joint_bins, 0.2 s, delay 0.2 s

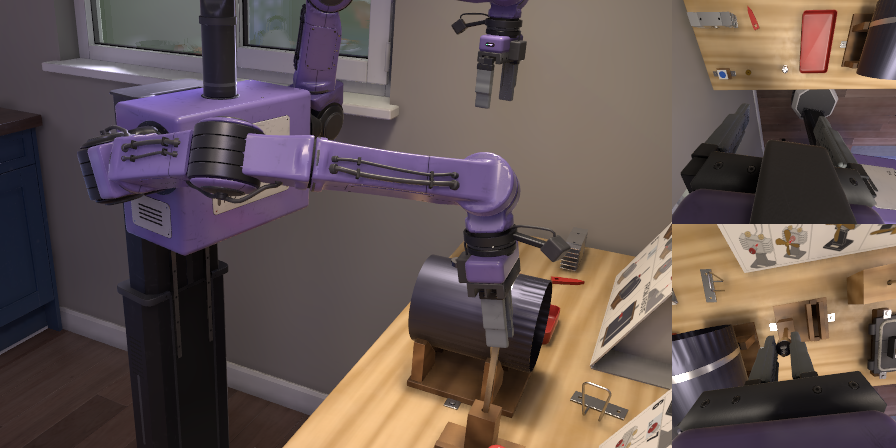R joints 109 9 64 55 87 87 4, 663 -63 201, 20 4 -98, 21 -98 0, 21. L joints 169 -14 -43 98 50 -102 -12, 392 420 417, 0 0 -100, 0 -100 0, 94. Torso joints 756. Base. Camera 983 -859 686, -56 74 -37, 79 62 3

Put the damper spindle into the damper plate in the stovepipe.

135 126 129 124 130 137 122 0 128 128 128 128 128 128 128 255 128 128 128 128
